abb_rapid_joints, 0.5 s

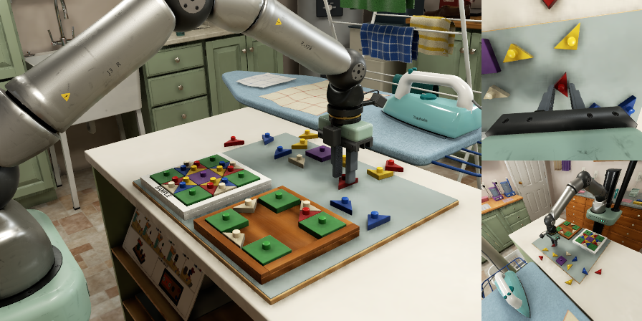R joints 3 54 -2 69 2 57 -3, 692 -41 37, 0 0 -100, -2 -100 0, 28. Torso joints 540. Base. Camera 35 -686 473, 49 78 -40, 83 -56 -7
MoveAbsJ [2.6,54.1,-1.8,68.6,1.7,57.4,-3.2], vmax, fine, tool0;
g_MoveTo 28.0;
Set_torso [540.2];
Set_base [0.0,0.0,0.0];

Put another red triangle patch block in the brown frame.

MoveAbsJ [2.7,53.5,-1.5,68.9,1.5,57.6,-4.3], vmax, fine, tool0;
g_MoveTo 0.0;
Set_base [-0.1,-0.3,0.0];
